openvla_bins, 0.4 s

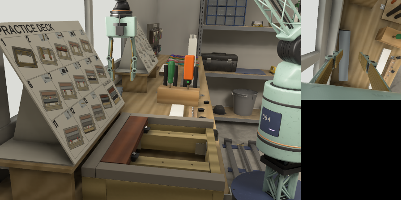R -119 -108 1229, -1 96 29, 100 2 -5, 70. Base. Camera 388, 3 -96 -28

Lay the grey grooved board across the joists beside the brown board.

121 146 132 129 117 124 101 128 128 128
